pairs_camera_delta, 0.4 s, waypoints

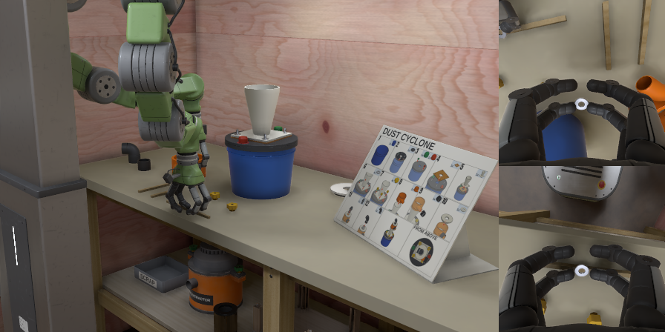R -176 135 1731, 0 96 27, -81 -16 57, 18, tips 18 -16 131, 18 18 131, -18 18 130, -18 -18 130. L -178 6 1889, 0 96 27, -53 -23 82, 11, tips 18 13 131, 18 -13 131, -18 -15 131, -18 15 131. Base. Camera 594, 0 -96 -27

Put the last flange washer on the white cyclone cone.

R: position x=+0 y=+2 z=+0 rotation rx=-0.2 ry=+0.0 rz=+0.1 grip=-11 thumb thumb_x=+0 thumb_y=+4 thumb_z=-2 index index_x=+0 index_y=-9 index_z=-3 middle middle_x=+0 middle_y=-8 middle_z=-2 ring ring_x=+0 ring_y=+8 ring_z=-2 | L: position x=+0 y=+0 z=+0 grip=-1 thumb thumb_x=+0 thumb_y=+0 thumb_z=+0 index index_x=+0 index_y=+0 index_z=+0 middle middle_x=+0 middle_y=+18 middle_z=-11 ring ring_x=+0 ring_y=-17 ring_z=-10 | base forward=+0 left=+0 turn_left=+0.0
